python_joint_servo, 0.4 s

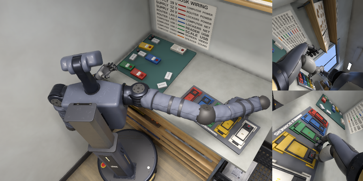R joints 86 114 -105 49 136 -93 -118, 115 -734 59, -2 -2 -100, 66 75 -2, 27, tips 16 26 125, 24 68 126, 6 68 125, -10 41 66, -21 39 60. L joints -7 12 -21 137 110 -45 19, 268 -22 280, -52 -77 38, -85 41 -34, 52, tips 15 -14 124, 21 -80 125, 4 -80 125, -12 -81 122, -27 -83 109. Torso joints 618. Base. Camera -494 -379 1154, 57 17 -80, 9 -99 -15
right.servo_j([1.502, 1.983, -1.840, 0.860, 2.372, -1.624, -2.056])
right.gripper.move(0.027)
right.move_thumb(0.016, 0.026, 0.125)
right.move_index(0.024, 0.068, 0.126)
right.move_middle(0.006, 0.068, 0.125)
right.move_ring(-0.010, 0.041, 0.066)
right.move_little(-0.021, 0.039, 0.060)
left.servo_j([-0.119, 0.207, -0.375, 2.387, 1.925, -0.792, 0.325])
left.gripper.move(0.052)
left.move_thumb(0.015, -0.014, 0.124)
left.move_index(0.021, -0.080, 0.125)
left.move_middle(0.004, -0.080, 0.125)
left.move_ring(-0.012, -0.081, 0.122)
left.move_little(-0.027, -0.083, 0.109)
torso.move(0.618)
base.move(0.000, 0.000, 0.000)

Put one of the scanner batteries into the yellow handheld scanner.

right.servo_j([1.392, 2.067, -1.661, 1.111, 2.379, -1.581, -1.892])
right.gripper.move(0.051)
right.move_thumb(0.016, 0.014, 0.125)
right.move_index(0.024, 0.079, 0.126)
right.move_middle(0.006, 0.080, 0.125)
right.move_little(-0.021, 0.039, 0.059)
left.servo_j([-0.110, 0.207, -0.383, 2.389, 1.914, -0.784, 0.337])
left.move_thumb(0.015, -0.013, 0.124)
left.move_ring(-0.012, -0.080, 0.122)
left.move_little(-0.028, -0.084, 0.110)
torso.move(0.617)
